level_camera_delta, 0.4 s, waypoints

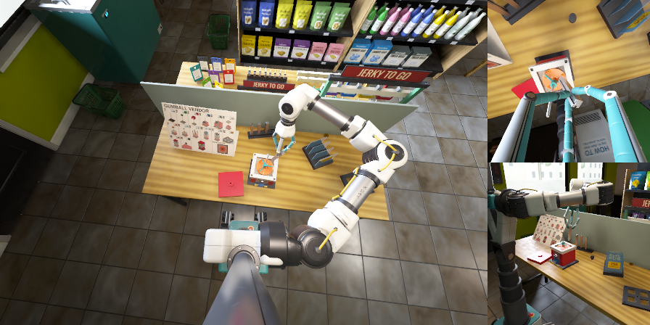R 173 825 376, 0 98 -21, 61 -17 -78, 8, tips 0 -3 198, 12 6 199, -13 7 199. Base. Camera 1126, 0 93 36, 100 0 0

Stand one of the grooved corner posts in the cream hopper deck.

R497515437480568483492t500505498i485494495m516495495 B500500500
